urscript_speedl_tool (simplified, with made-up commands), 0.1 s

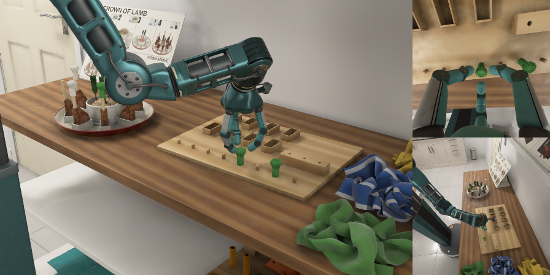R 78 488 1079, 0 100 1, 25 1 -97, 33, tips 0 -25 152, 22 13 153, -21 12 153. Base. Camera 1415, 0 40 92, 100 1 0

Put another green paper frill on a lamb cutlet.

speedl(in_tool([0.002, 0.009, 0.045, 0.00, 0.00, 0.00]), a=5)
rq_move(212)
set_thumb([0.000, 0.035, 0.000])
set_index([-0.023, -0.023, 0.001])
set_middle([0.030, -0.017, 0.001])
set_base([0.000, 0.000, 0.00])
